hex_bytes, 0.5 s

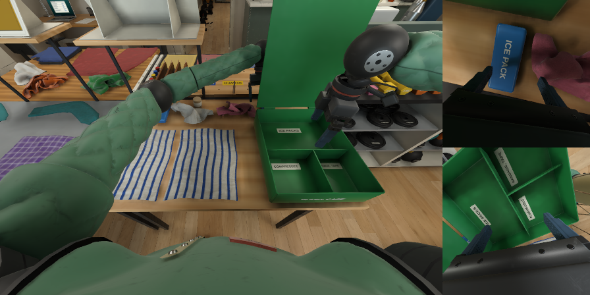R 295 325 321, 0 100 0, -26 0 -97, 110. L 207 458 677, 13 95 -29, -99 13 0, 96. Base. Head 0 52. Camera 508, 0 79 61, 100 0 0

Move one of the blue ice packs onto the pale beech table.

80080080080080080000082F6F685281580B806209800800800800800
